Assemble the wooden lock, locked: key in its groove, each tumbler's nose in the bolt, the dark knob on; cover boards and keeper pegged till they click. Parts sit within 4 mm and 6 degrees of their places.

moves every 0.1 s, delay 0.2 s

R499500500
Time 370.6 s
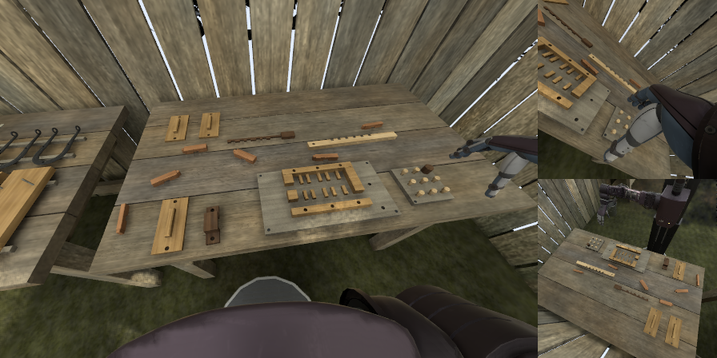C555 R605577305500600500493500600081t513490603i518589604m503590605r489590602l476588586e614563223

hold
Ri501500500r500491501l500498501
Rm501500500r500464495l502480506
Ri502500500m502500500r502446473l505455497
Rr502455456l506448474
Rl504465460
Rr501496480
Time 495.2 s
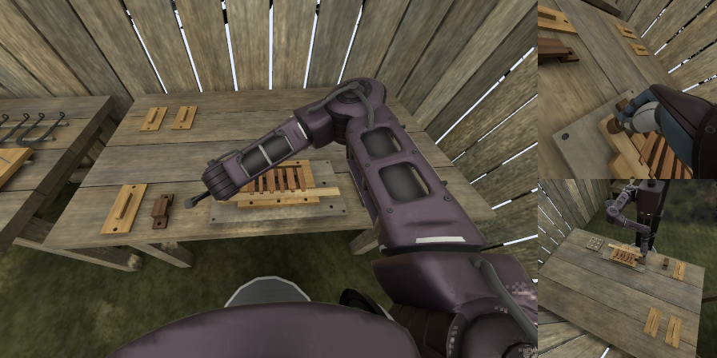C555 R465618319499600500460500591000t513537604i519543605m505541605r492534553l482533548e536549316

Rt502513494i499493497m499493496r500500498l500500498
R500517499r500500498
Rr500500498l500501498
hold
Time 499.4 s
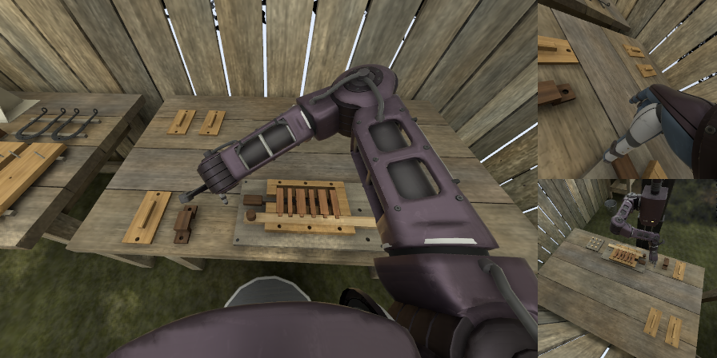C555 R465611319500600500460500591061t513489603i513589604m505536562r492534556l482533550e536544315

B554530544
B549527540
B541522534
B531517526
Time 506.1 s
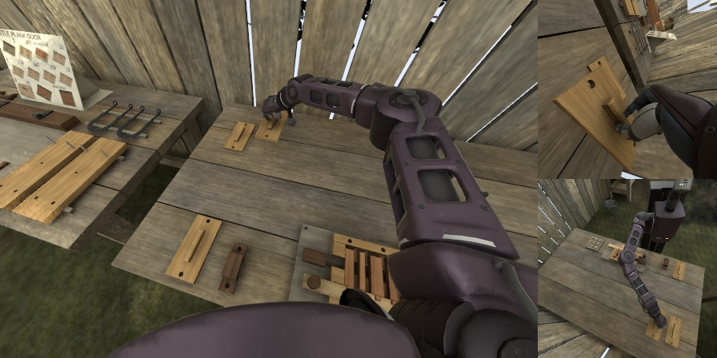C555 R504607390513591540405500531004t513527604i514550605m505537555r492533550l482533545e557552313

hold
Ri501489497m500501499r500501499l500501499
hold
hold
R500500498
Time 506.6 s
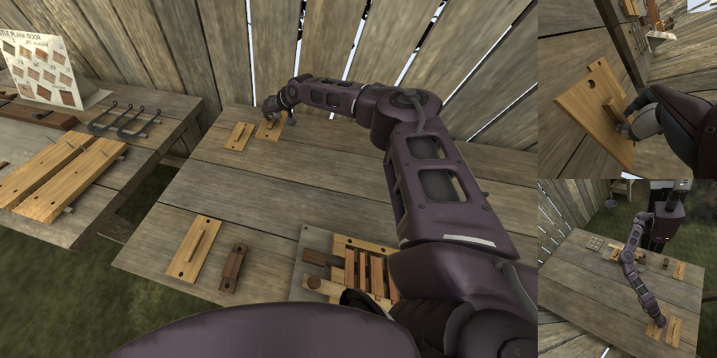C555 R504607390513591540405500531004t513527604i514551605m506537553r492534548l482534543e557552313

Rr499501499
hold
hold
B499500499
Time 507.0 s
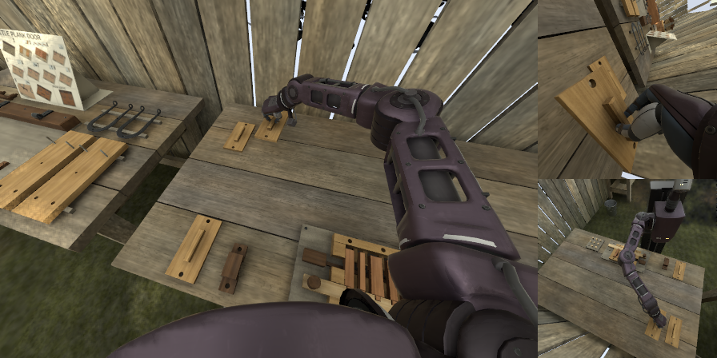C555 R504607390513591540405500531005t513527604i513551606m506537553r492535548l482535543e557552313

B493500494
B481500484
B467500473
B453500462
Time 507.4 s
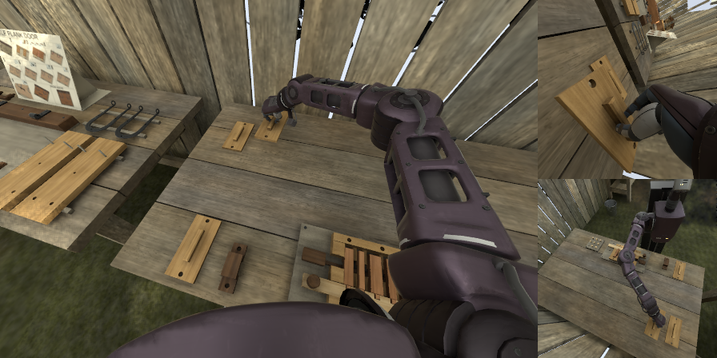C555 R504607389513591540405500531005t513527604i513551606m506537553r491536547l482535543e557551313

B444501454
B437502448
B434502446
B435502446
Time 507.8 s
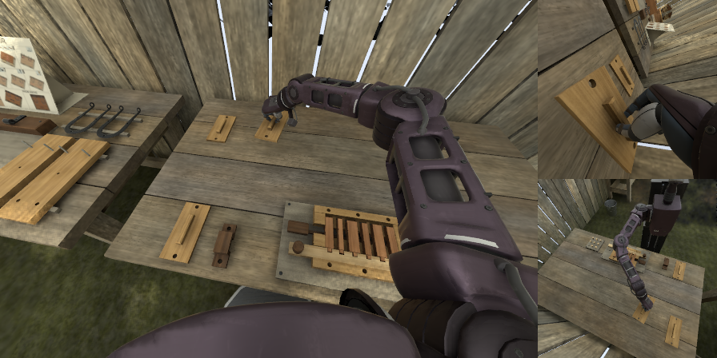C555 R504606389513590541405500531005t513527604i513551606m506537553r491536547l482535543e555551317

B439502449
B445501454
B456500463
B468500473
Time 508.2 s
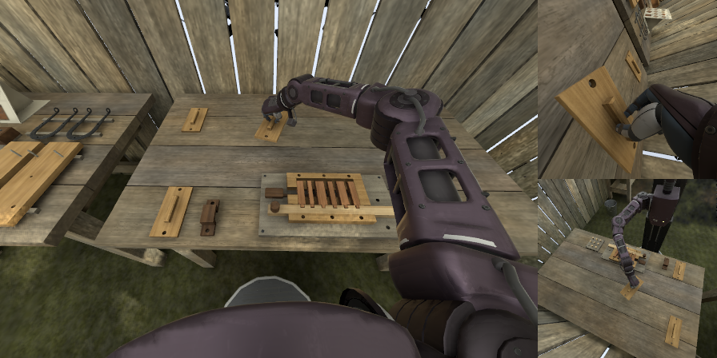C555 R504607390513591541405500531005t513527604i513551606m506537553r491536547l482535543e555552318

B482500485
hold
R498501503
hold
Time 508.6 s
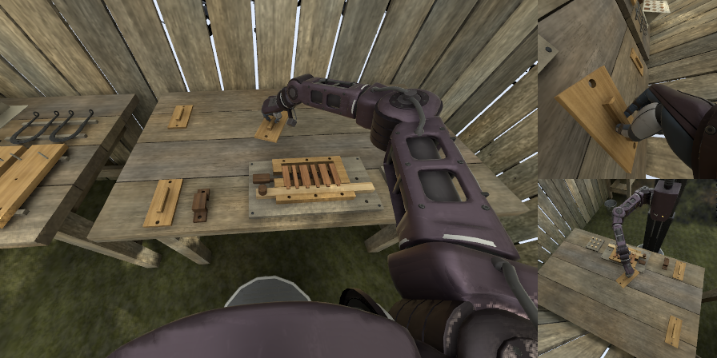C555 R504606390513590541405499531005t513527604i513551606m506537553r491536547l482535543e557552315

hold
hold
R507498486500498500500
R514499475500495500500
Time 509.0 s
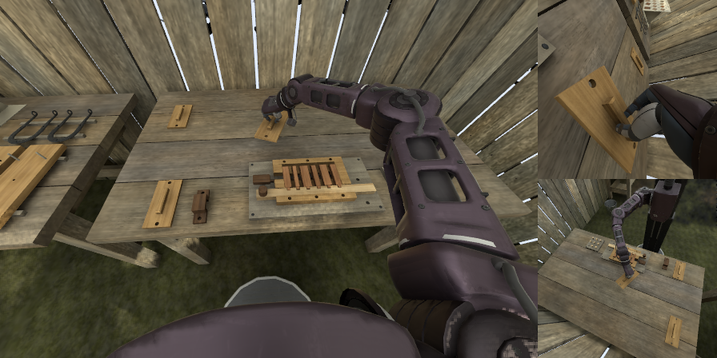C555 R504607390513591540405500531005t513527604i513551606m506537553r491536547l482535543e557552313

R523498463500492500500
R527498456500490501500
R529498452500490501500e550493475
R529499451499490501500e547494472
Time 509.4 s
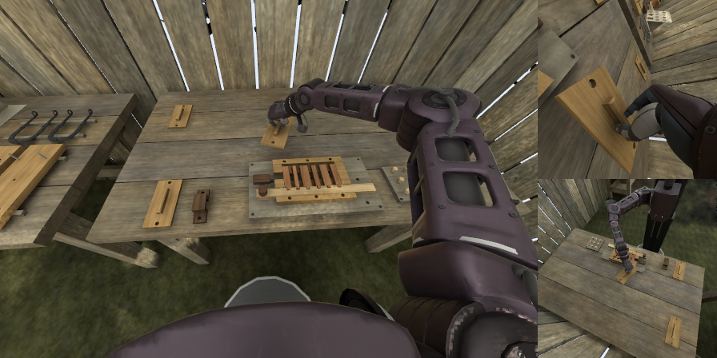C555 R510607380510590542403500524005t513527604i513551606m506537553r491536547l482535543e567549310

R529499451499489500500
R529499452499489500500
R529499452499489500500
R529500452499490501500
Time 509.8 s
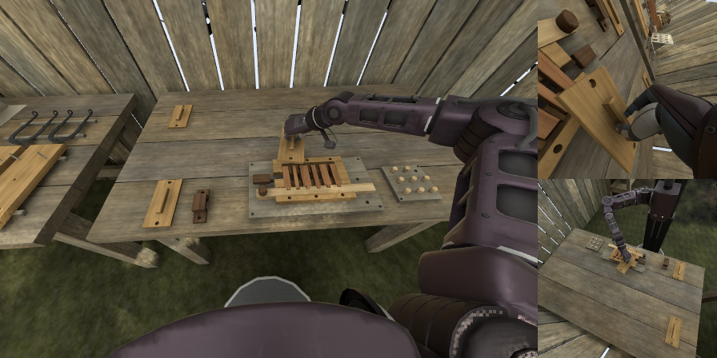C555 R521606361503590542400498510005t513527604i513551606m506537553r491536547l482535543e586547299

R528506453499490501500
R525514457499490500500
R517522470499493500500e517510478
R509525483499496500500e507508489
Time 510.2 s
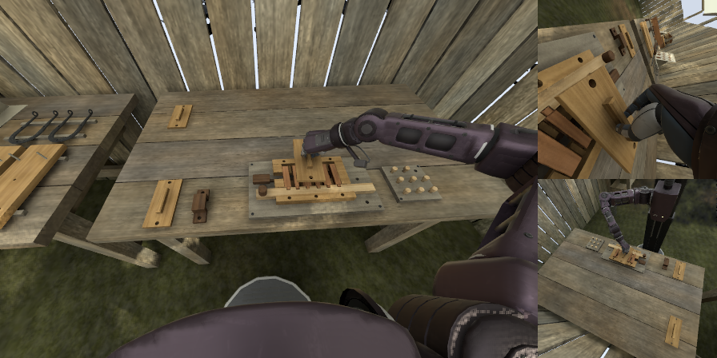C555 R532608344496591542400497497005t513527604i513551606m506537553r491536547l482535543e601550285

R502518494
hold
hold
hold
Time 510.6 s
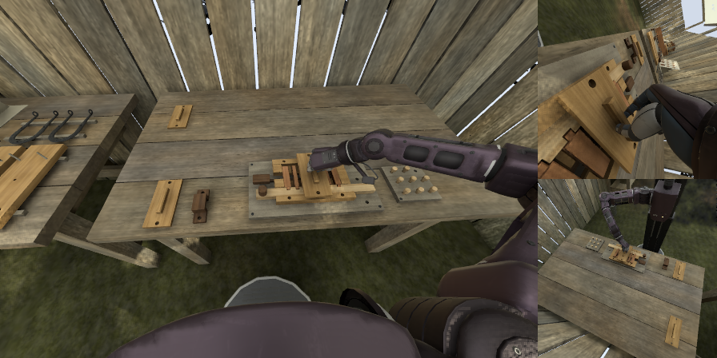C555 R536616337494591541400497491005t513527604i513551606m506537553r491536547l482535543e605554279

hold
Rt500510497i502488496
R499499500
R499499501
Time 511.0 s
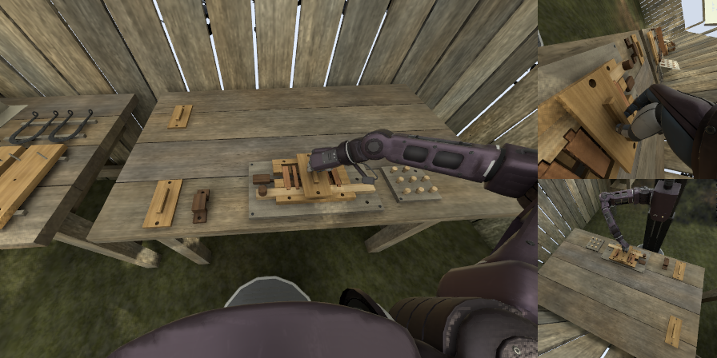C555 R536616338494591541400497491005t513527604i513551606m506537553r491536547l482535543e605554279

hold
hold
hold
R498507500500501501500
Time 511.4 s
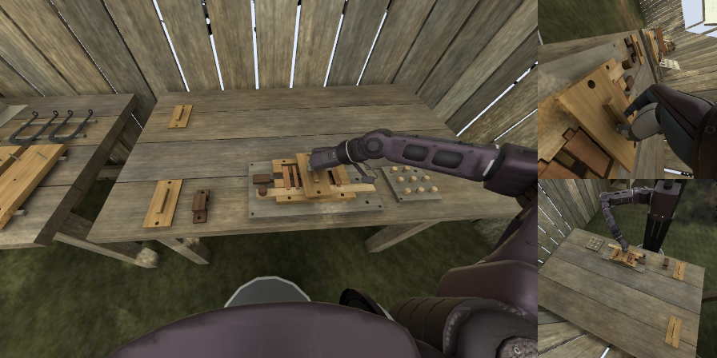C555 R536616338494591541400497491005t513527604i513551606m506537553r491536547l482535543e605554279

R498514500500502501500
R498514500
R499508500500501501500
hold
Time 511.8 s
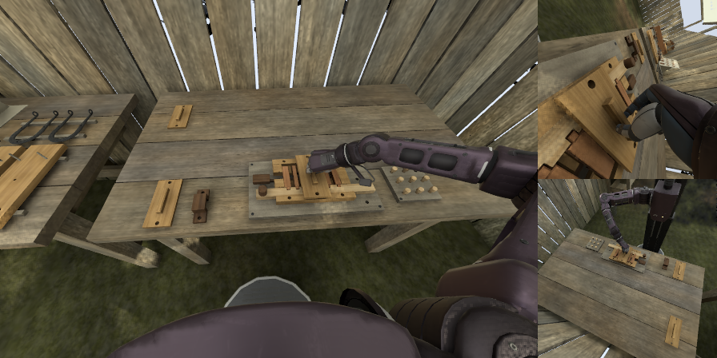C555 R536619338494591541400496493005t513527604i513551606m506537553r491536547l482535543e604555280

R499501499500500500500
hold
hold
hold
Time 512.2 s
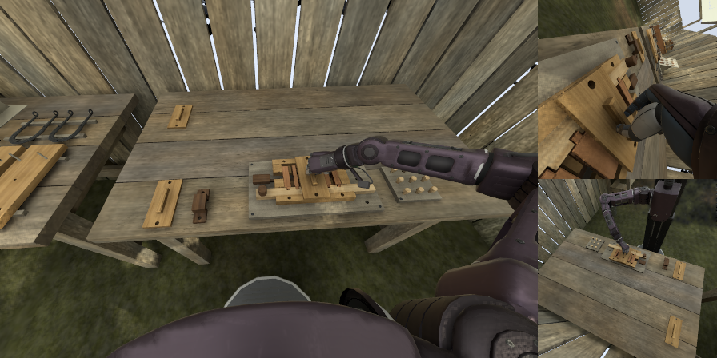C555 R535621338493591541400495493005t512527604i513550606m506537553r491536547l482535543e604556280

R500500499
R501500499500501500500
hold
hold
hold
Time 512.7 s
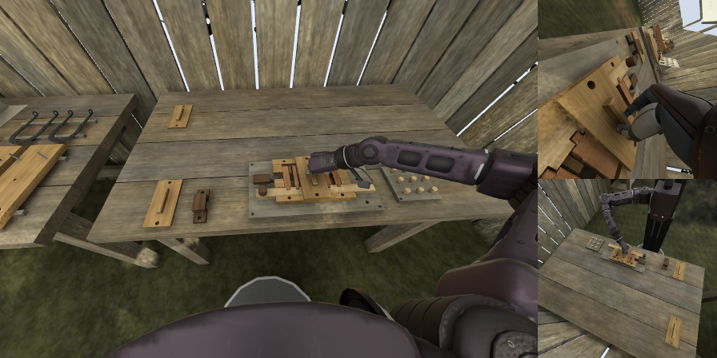C555 R536620338493591541400495494005t512527604i513551606m506537553r491536547l482535543e604556280

Rt501507498i501491497
Rt500503499i500497499
Rt500499500i500501500
Rt500497500i500503500
Rt500495500i500505500
Rt501493500i500507499m500499504r500500503l500499503
R499500499i500505499r500499503
Rm500498506r500498506l500498505
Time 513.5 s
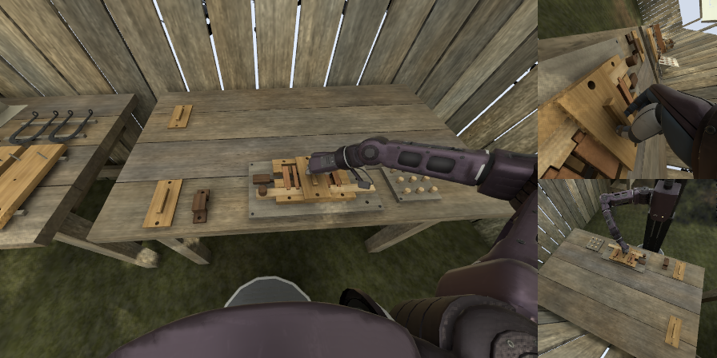C555 R536621338493591541400495494009t512524604i513553606m506537553r491536547l482535543e604556280

R499499499t501497500m500500505r500499503l500500503
R499491499i500499500m500500505r500500503l500500503
R499481500t502498501r500500502l501500501
R499476500t500502500l501500501
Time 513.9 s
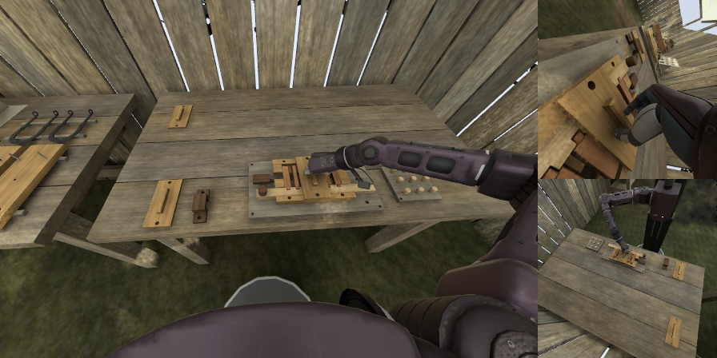C555 R536621338494591541400496494015t512519604i513558605m506536559r491534552l481533547e604556280

R499478499t500503500r500500502l501500501
R499486499
Rr500500501
Rl500499501
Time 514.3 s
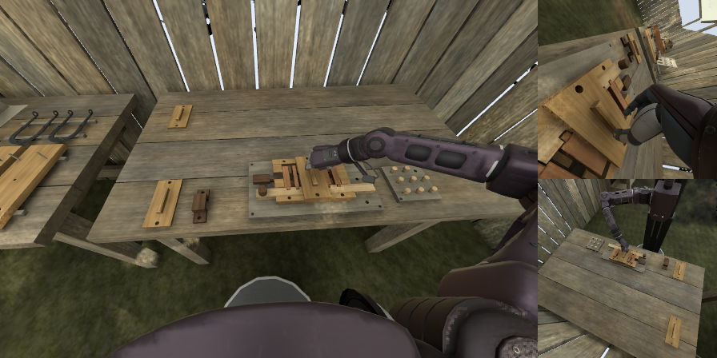C555 R536613338493591541400495494015t513519604i513558605m506536562r491534554l482533549e605554278

hold
hold
B502501503
B508503512
B516506525
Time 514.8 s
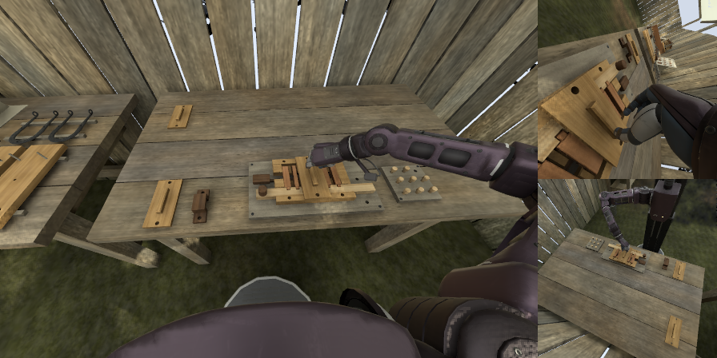C555 R536612338493591541400495494014t513520604i513557605m506536562r491534555l482532550e605553278

B524510538
R497501503 B531513550
B538516561
B543519569
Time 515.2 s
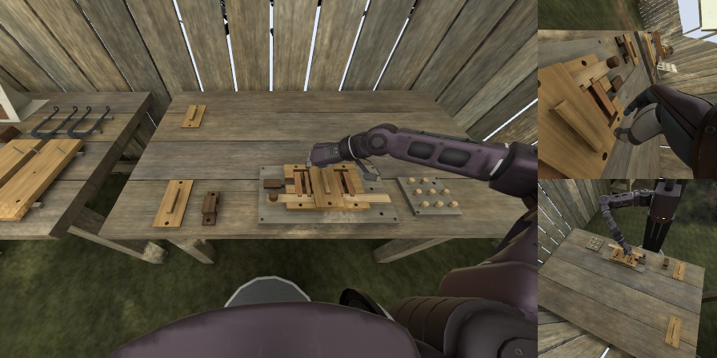C555 R536611338493591541400495494014t513520604i513557605m506536562r491534555l482532550e607554275

B546521575
B548522579
B549522580
B548522579
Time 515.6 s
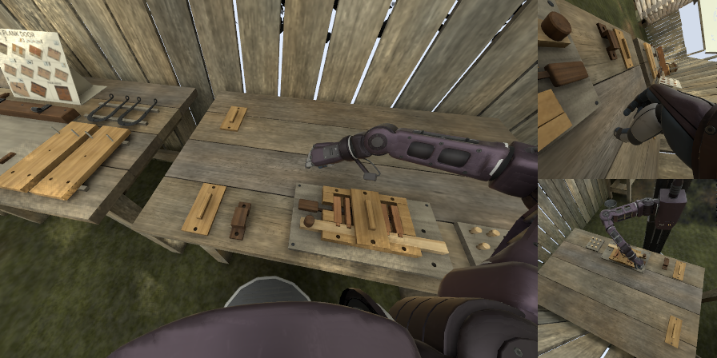C555 R535612338493591541400495494014t513520604i513557605m506536562r491534555l482532550e608553273

B547521576
B543520571
B539517563
B532514552
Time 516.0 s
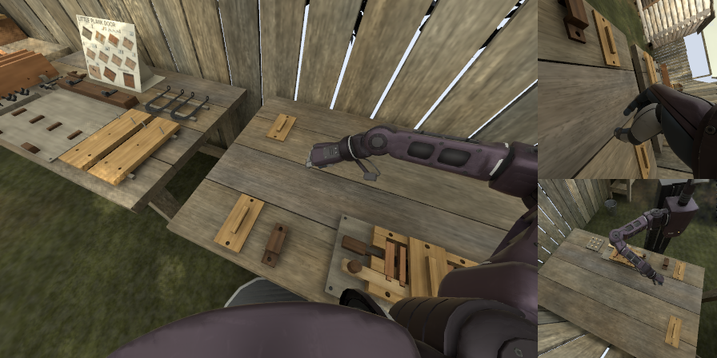C555 R536612338493591541400495494014t513520604i513557605m506536562r491534555l482532550e608553273

B526511542
B518507529
B509503515
hold
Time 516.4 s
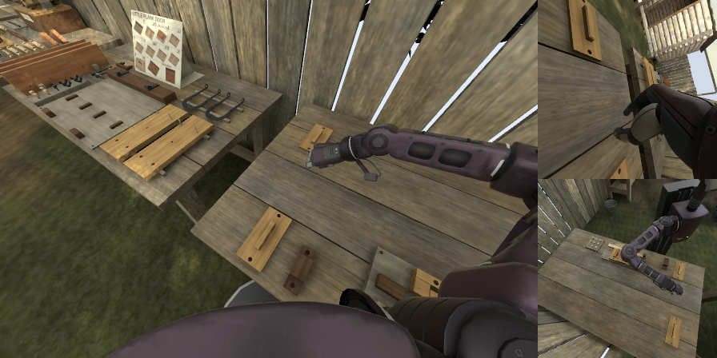C555 R536612338494591541400496494014t513520604i513557605m506536562r491534555l482532550e607553275

hold
hold
hold
R499500503500501500500t500498500i500503500
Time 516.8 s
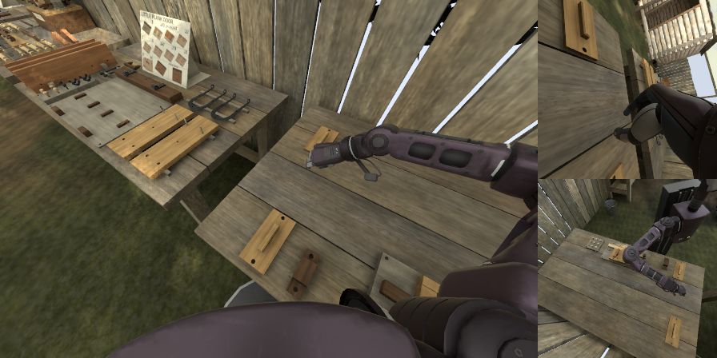C555 R536611338493591541400495494014t513520604i513557605m506536562r491534555l482532550e605553278

R505500514500505499500t500496500i500505500
R511499528500510499500
R516500543500516499500
R519500551500519499500
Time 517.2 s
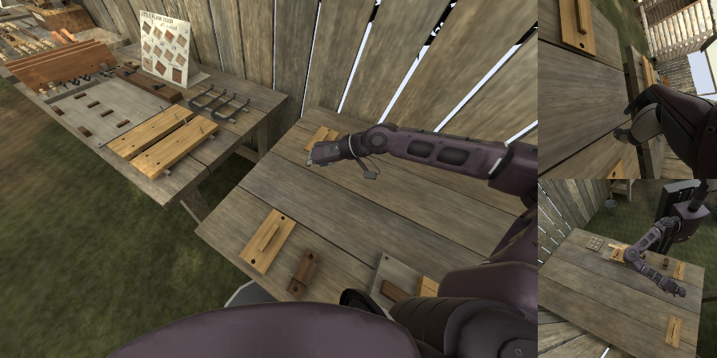C555 R537612341496591541400496498018t513518604i513561605m506536562r491534555l482532550e605553279

R521500555501520498500e485497522
R522499556501520498500e481497524
R522499557501521498500e477496526
R522500557500521498500
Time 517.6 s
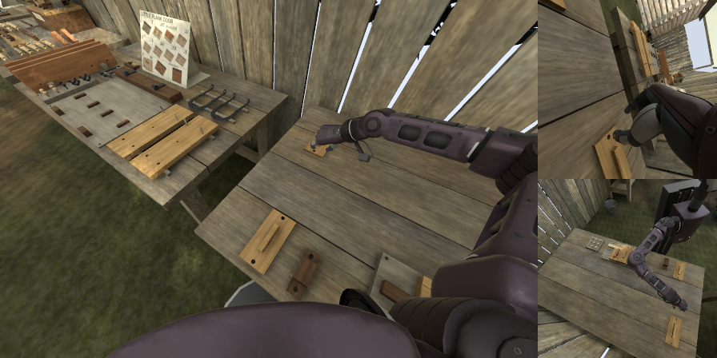C555 R545612361507591541403497522020t513517604i513562605m506536562r491534555l482532550e600553285

R522503556500520498500
R520509552500519498500
R515519538501514498500
R508525522501509498500
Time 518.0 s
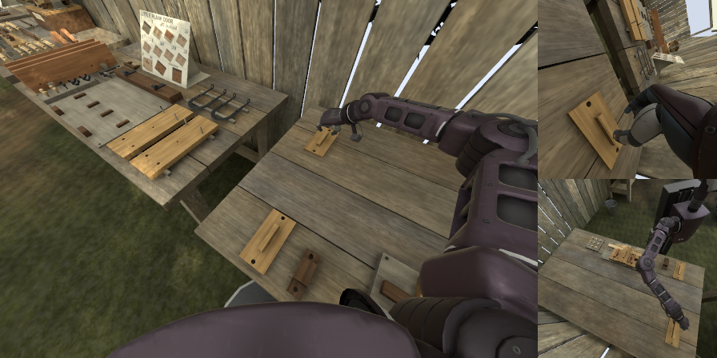C555 R555613383519591536412499548020t513517604i513562605m506536562r491534555l482532550e590553296

R504519508501504499500
R501508502
hold
hold
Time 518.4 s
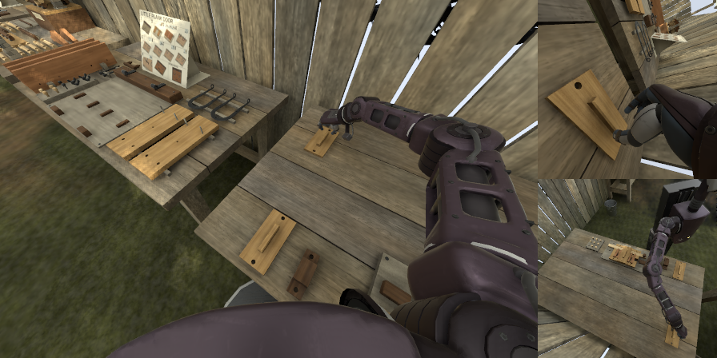C555 R559620391524591534418500557020t513517604i513562605m506536562r491534555l482532550e581560303

hold
hold
hold
R499499498
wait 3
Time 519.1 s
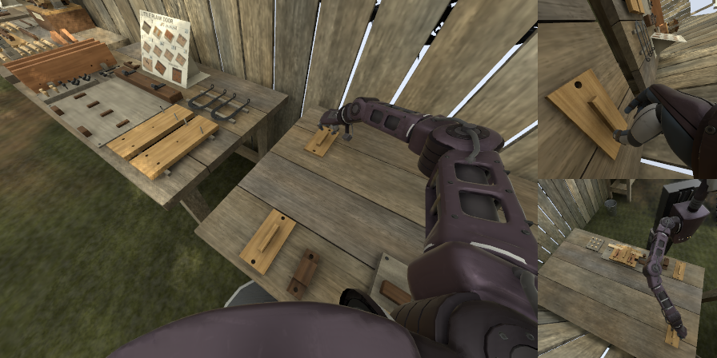C555 R558621391524591534418500557020t513517604i513562605m506536562r491534555l482532550e581560303

R496509500t500503500i500499500
R493520501t500507499i500494500m500500499r500500499l501501499
R493525501t500502500i500499500m500500501r500499500l501500500
R496522501t500505499i500495499m500500499r500500499l500500499
R498513500t500500501i500499500m500500501r500500501l500500501
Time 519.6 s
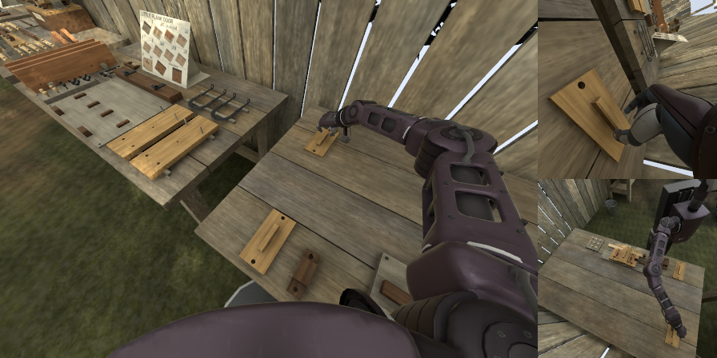C555 R557624392524591534418500557017t513519604i513561605m506536562r491534555l482533550e580563303

Rt500505499i500495499m500500499r500500499l500500499
Rt500498501i500503501m500500501r500500501l500500501
Rt500503499i500498500m500501500r500500499l501500500
Rt500502501i500499501m500501501r500500501l500500501
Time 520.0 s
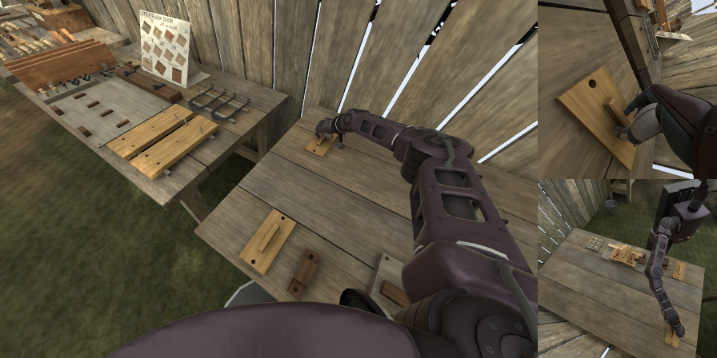C555 R557630392524591534418500557012t513522604i513557605m506536562r491534555l482533550e577567304

Rt500504500i500497500
Ri500497500
Rt500504500i500496500
Rt500504500
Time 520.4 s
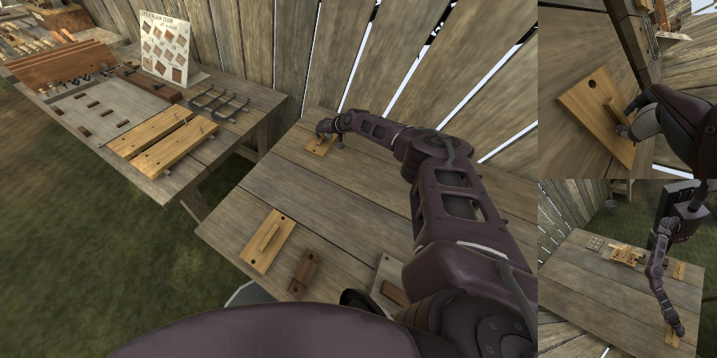C555 R557630392524591534418500557009t513525604i513556605m506537562r491534556l482533550e577567304

Rt500502500i500496500
Ri500499500
Rt500505498i500495498m500500499r500500499l501500499
Rt500510497i501491497m500500497r500500497l501500498
R499497498t501511497i502490497
R499486499t501510497m500500497l501500498e503488501
R499473499m500500497r500500498l501500498
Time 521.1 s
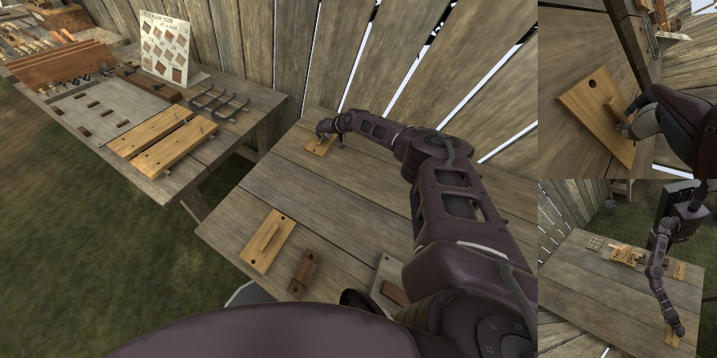C555 R557630392524591534418500557005t513528604i513552605m506537561r491534555l482533550e577567304

R500458499r500500498
R499449498m500500497r500500498l500500498
R499451498
R499462499m500500498r500500498l500500498
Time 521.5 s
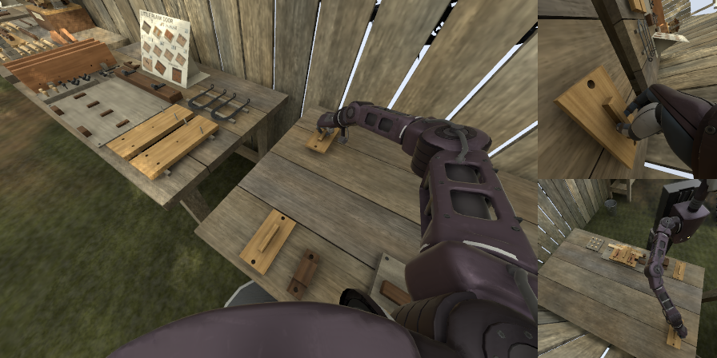C555 R557622392524591535418500557004t513529604i514552605m506537558r492534552l483533547e579560304

R499478499m500500498r500500498
R499490499
Rm500500498r500501498l500501498
hold
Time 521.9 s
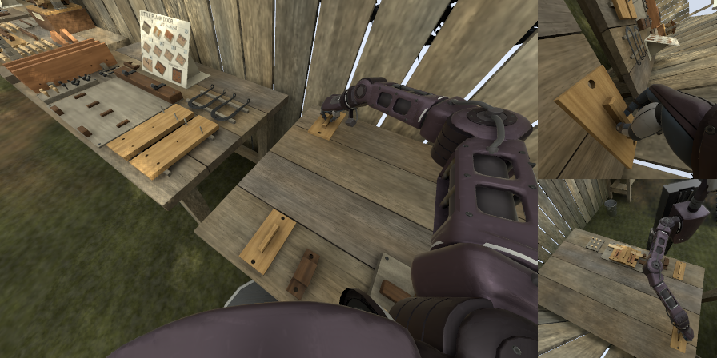C555 R557606392524591535418500557004t513529604i514553605m506537555r492533550l482533545e582552302

hold
B497499497
B488498488
Rm500501499r500501499l500501500 B476495474
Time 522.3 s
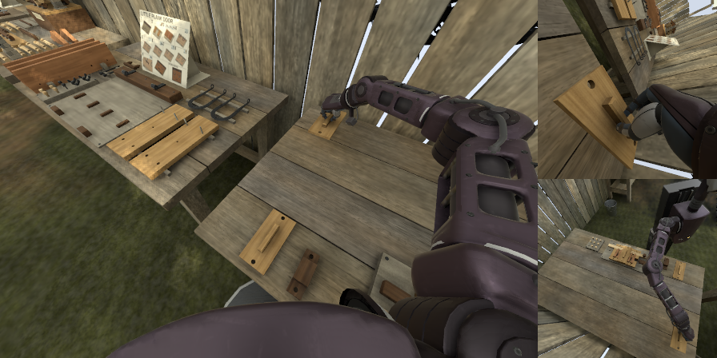C555 R557606392524591534418500557004t513529604i514553605m506537553r492534548l482534543e582552302

B463493460
B452492448
B443491439
B438490433
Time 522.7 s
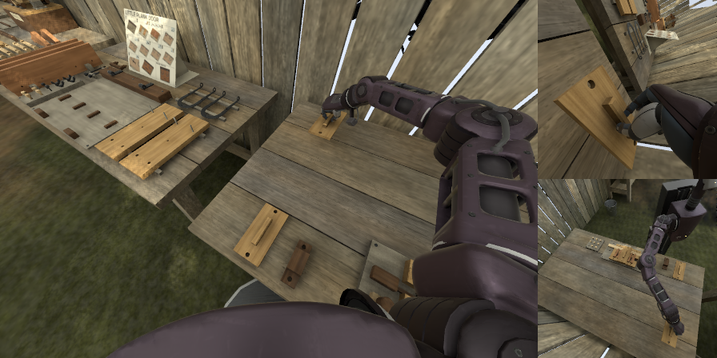C555 R557606391524591534418500557004t513529604i514553605m506538553r492535547l482534543e583552301

B434489429
B433490429
B435490431
B440491436
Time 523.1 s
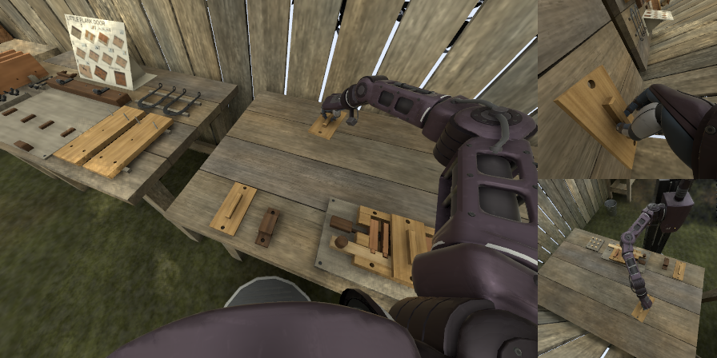C555 R557606392524591534418500557004t513529604i514553605m506538552r492535547l482535543e582552302

B449492445
B459493455
B471494468
B483497482
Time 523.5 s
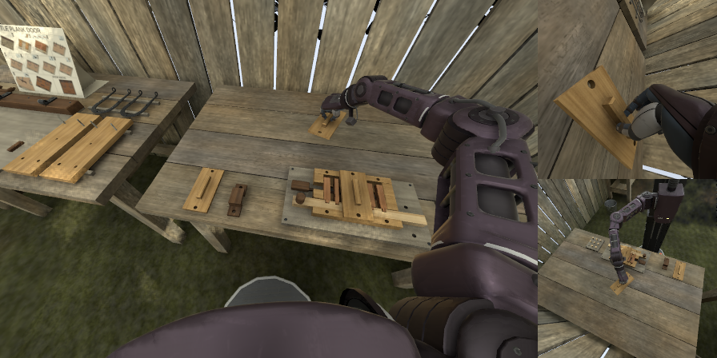C555 R556606392524591535418500557004t513529604i514553605m506538552r492535547l482535543e581552304

hold
Rt502509497i500490497r500501499
hold
hold
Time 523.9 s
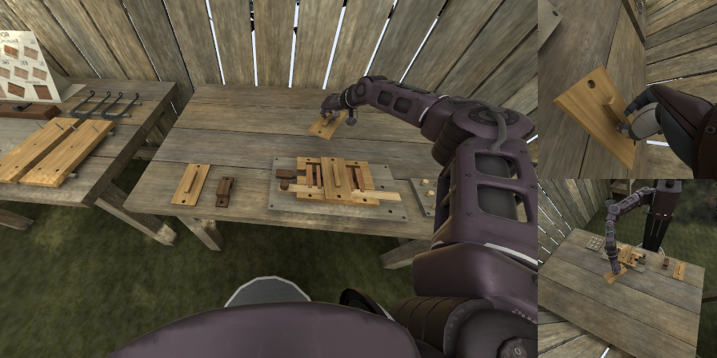C555 R556606392524591535418500557004t513529604i514553605m506538552r492535547l482535543e581552303

hold
hold
hold
hold
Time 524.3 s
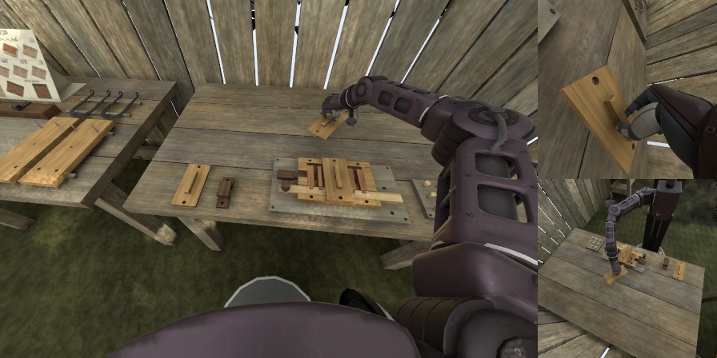C555 R557606392524591534418500557004t514529604i513553605m506538552r492536547l482535543e582552302

R493499484500496500500
R487499467500492500500t500508498
R482498452501489501500
R479498445501487501500
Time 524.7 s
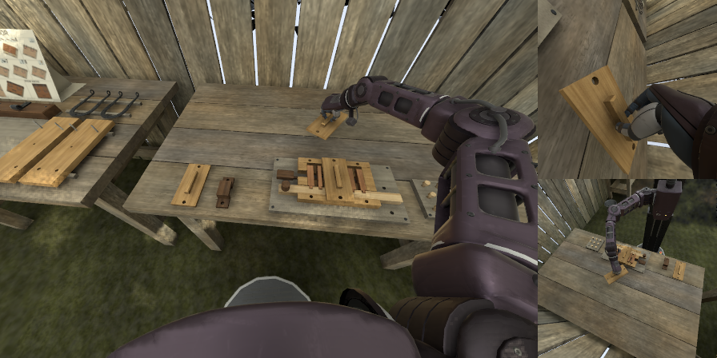C555 R556607390524591535417500556004t514529604i513553605m506538552r492536547l482535543e583552301

R476499442500486502500e528492472
R475500441499485501500t499509497
R475499441500485501500
R476500441500485501500
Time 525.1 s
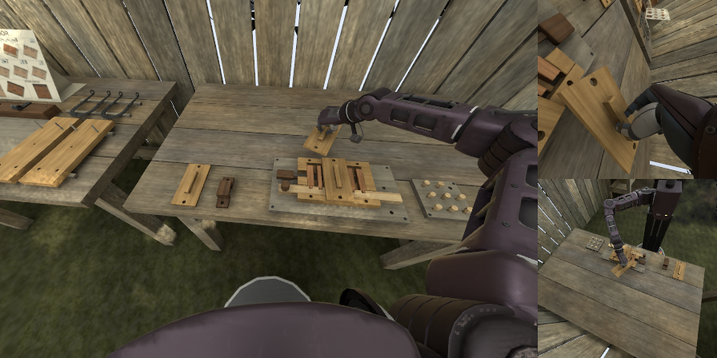C555 R548606371517591539409499542005t514528604i513552605m506538552r492536547l482535543e595549291

R477505441500485502500
R478512446499486501500
R483521460499490501500
R490527477499494500500e501509499
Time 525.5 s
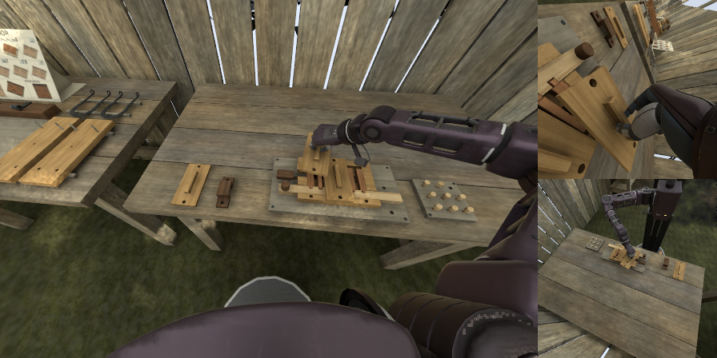C555 R539607349507590542403497523005t513528604i513552605m506538552r492536547l482535543e603549282

R495521490e498504502
Re500501501
hold
R499499499
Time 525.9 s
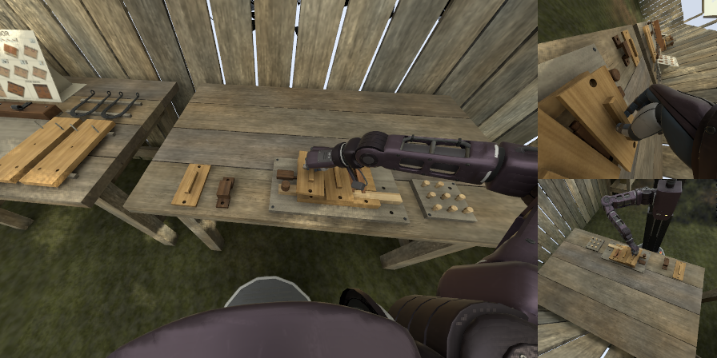C555 R534616338503591542401497513005t513528604i513552605m506538552r492536547l482535543e604552280

hold
hold
hold
R499499500
hold
